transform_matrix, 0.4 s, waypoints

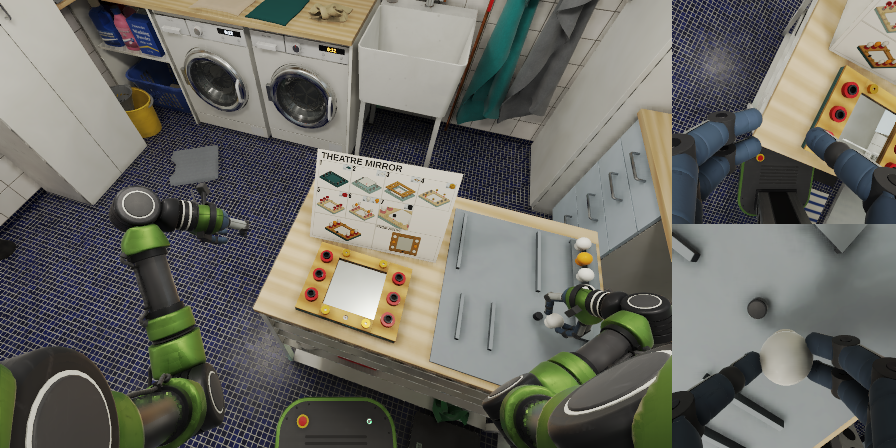R 360 -576 104, 0 -1 -100, -89 -45 0, 29, tips 0 -23 145, 12 24 147, -12 23 146. L 510 249 287, 28 -19 -94, 5 -98 21, 32, tips 0 25 146, 12 -24 147, -12 -24 146. Base. Head 0 57. Camera 103 -1 967, 54 0 -84, 0 -100 0
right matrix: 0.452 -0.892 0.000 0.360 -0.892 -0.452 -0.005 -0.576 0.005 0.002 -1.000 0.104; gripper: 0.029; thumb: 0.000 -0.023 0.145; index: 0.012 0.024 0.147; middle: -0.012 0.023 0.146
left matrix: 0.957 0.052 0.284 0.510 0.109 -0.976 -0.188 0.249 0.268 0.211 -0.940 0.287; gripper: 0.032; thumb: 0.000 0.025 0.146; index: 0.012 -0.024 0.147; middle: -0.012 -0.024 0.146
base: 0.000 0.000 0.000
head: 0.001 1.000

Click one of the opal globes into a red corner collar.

right matrix: 0.536 -0.844 -0.003 0.367 -0.844 -0.536 0.001 -0.410 -0.003 0.002 -1.000 0.105; gripper: 0.015; thumb: 0.000 -0.013 0.142; index: 0.012 0.013 0.143; middle: -0.012 0.017 0.144
left matrix: 0.957 0.052 0.284 0.510 0.109 -0.976 -0.189 0.249 0.268 0.212 -0.940 0.287
